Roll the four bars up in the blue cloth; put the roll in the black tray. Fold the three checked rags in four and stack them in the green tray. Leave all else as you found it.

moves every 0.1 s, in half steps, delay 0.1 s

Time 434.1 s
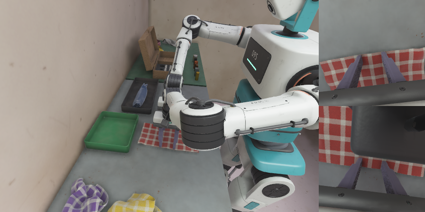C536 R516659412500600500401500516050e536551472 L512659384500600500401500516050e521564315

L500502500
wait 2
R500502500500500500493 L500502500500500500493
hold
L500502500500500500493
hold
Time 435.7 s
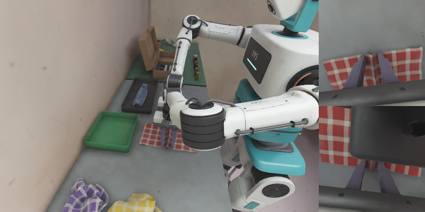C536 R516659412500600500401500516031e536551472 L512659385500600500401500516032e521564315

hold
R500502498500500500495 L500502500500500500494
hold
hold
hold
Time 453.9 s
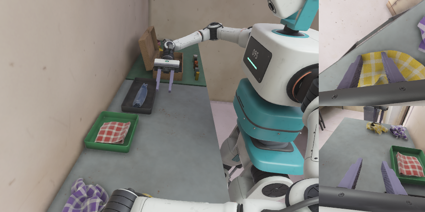C536 R506617435490550414401500511050e580565522 L483659285500600500416500555049e550563270

L500506500500500500493
hold
hold
L500506500500502502504
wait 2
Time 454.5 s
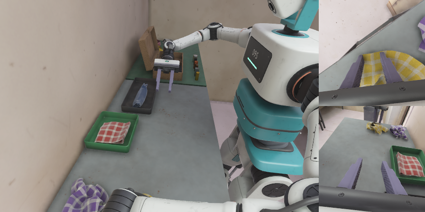C536 R506617435490550414401500511050e580565522 L483660285500600500416500555042e550563270

hold
L500506500502500500494
L500506500
hold
L500506502500500500504
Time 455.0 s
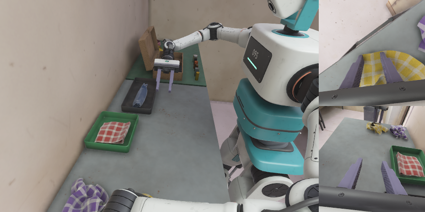C536 R506617435490550414401500511050e580565522 L483659285500600500417500555043e550563270

L500506502500500500504
hold
hold
L500506500500500502504
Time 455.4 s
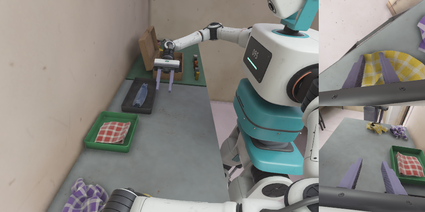C536 R506617435490550414401500511050e580565522 L483660285501600500417501555036e550563270

L498506502
hold
hold
hold
L500506500500500500504
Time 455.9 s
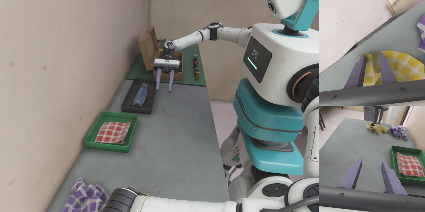C536 R506617435490550414401500511050e580565522 L483659285500600500416500555031e550563270

L498506502
hold
hold
L500506500502500500492
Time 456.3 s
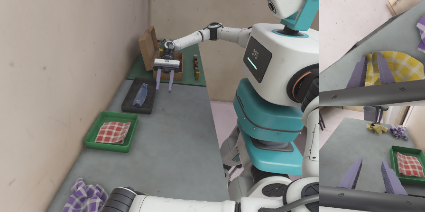C536 R506617435490550414401500511050e580565522 L483659286500600499416501555025e550563270

L498506502
L498506502500500500495
L498506502
L498504502500500502493
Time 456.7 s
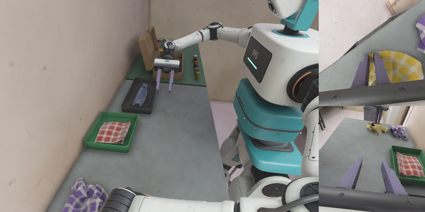C536 R506617435490550414401500511050e580565522 L482659286501600500416501555013e549563270

L496504502500500502493
hold
hold
hold
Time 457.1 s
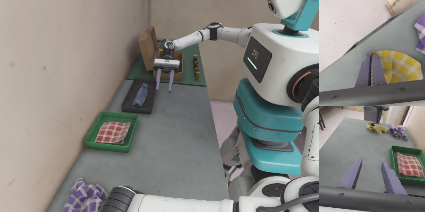C536 R506617435490550414401500511050e580565522 L482659286500600500416500555004e549563270

L500504500
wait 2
L500498502502504500500
L502490504502508500500
L504478504500512500495
L503464506500516500500
L505454511500522500500
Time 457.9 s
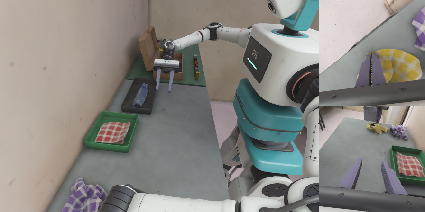C536 R506617435490550414401500511050e580565522 L482657287500600500420500559003e550562270

L505448513500526500500
L507442513500530500500
L506438515500532498500
L506434517500532498500
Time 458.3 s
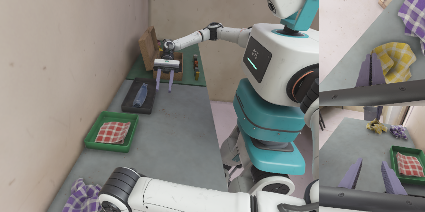C536 R506617435490550414401500511050e580565522 L483646289499600500432499574003e553558267

L506434517500534500500
L508436517500534500500
L508438519500532500500
L506440519500530500500
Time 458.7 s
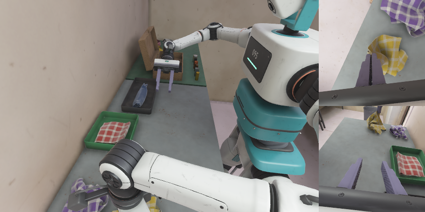C536 R506617435490550414401500511050e580565522 L485632293499600500453500588003e555555266

L506438521500532500500
L506434523500532500500e498476504
L507430525500532502500
L507428527500534502500
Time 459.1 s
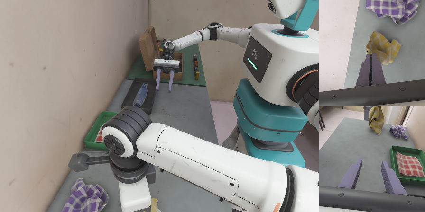C536 R506617435490550414401500511050e580566522 L486618297499600500475500597003e555551266

L507426529500536504500
L507426531500536504500
L508428533500536504500
L508434535500536504500
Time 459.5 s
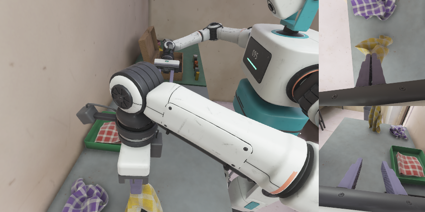C536 R506617435490550414401500511050e580566522 L488602304496600500501500600003e555547267

L508440535500536504500
L506446535498534504500
L506452537498534504500
L508458537500534504500e493476511
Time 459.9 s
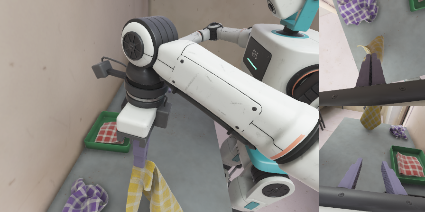C536 R506617435490550414401500511050e580566522 L489588311492600501528502596003e553542269

L508462539500534504500
L509464541500534504500
L509466545502534504500
L509466545504534504500
